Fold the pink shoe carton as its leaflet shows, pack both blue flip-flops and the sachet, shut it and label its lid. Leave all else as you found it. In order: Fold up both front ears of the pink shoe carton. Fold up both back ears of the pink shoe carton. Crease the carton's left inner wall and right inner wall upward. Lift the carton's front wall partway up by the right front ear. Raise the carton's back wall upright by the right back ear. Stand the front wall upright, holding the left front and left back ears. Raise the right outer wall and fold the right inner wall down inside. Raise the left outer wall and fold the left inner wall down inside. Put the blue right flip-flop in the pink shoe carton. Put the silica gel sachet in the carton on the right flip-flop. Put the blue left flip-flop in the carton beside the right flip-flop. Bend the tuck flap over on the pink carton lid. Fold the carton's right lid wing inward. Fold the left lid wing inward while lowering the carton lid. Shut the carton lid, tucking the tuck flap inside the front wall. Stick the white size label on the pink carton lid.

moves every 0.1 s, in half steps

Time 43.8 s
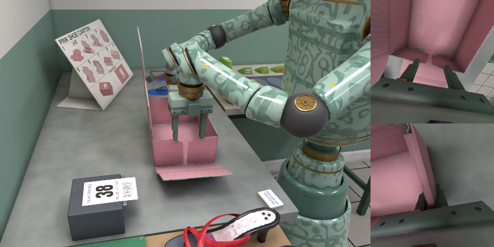C528 R497625502501600499482501598018e534566563 L509608435499600500597501523063e565565390

R495498507502500502491
R496500503502500500494
R496498501502500500495
R496500501500500500495
hold
hold
R498500500
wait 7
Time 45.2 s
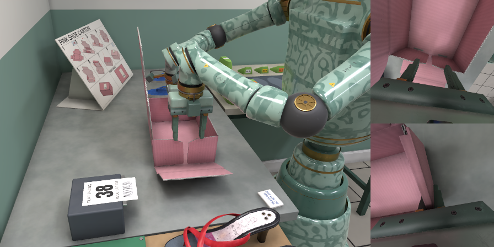C528 R496625503500600500482500598009e534566564 L509608435499600500597501523063e565565391

R498500500500500500509 L507522503
L506496511
R498502500 L506466513502496498463
R500510500 L506456485508474499500
R500520500 L508462450514452498500
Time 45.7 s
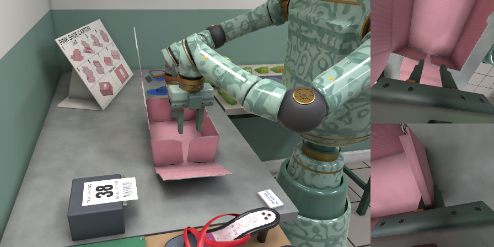C528 R496625503500600500481500598009e534566564 L510602435500600502595499531026e564561388

R500528500 L509474432517442495500
R502532500 L507476432517442495500
R502530502 L505474432517442495500e540490447
R502528502 L505476432517442493500
R502528502 L505480430519442493500
